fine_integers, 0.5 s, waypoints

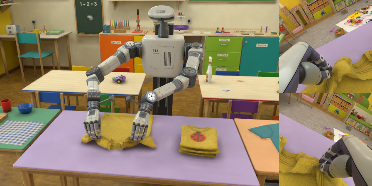R 787 -278 55, 29 24 -93, 95 0 30, 0, tips 15 40 125, 20 53 126, 3 49 126, -13 47 122, -28 49 109. L 787 -102 58, 28 -24 -93, -96 -1 -29, 0, tips 14 -40 125, 21 -51 126, 3 -51 126, -13 -47 121, -28 -49 110. Camera 1933 89 752, -92 -13 -37, -13 99 -1
78669,-27808,5524,21061,21942,5848,0,1507,4008,12528,2047,5328,12606,306,4902,12598,-1266,4655,12158,-2807,4917,10945,78720,-10176,5787,-21238,21906,-5875,0,1350,-4027,12510,2109,-5092,12583,322,-5142,12585,-1259,-4712,12144,-2787,-4924,10956

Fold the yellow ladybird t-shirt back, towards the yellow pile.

79104,-28710,3509,20656,21352,5636,47,1654,5710,11935,1982,4257,12187,413,4314,12282,-1264,4727,12156,-2799,4914,10945,79218,-9266,3759,-20698,21356,-5626,0,1926,-7331,10877,1913,-3372,11839,472,-4252,12125,-1258,-4703,12144,-2773,-4980,10954
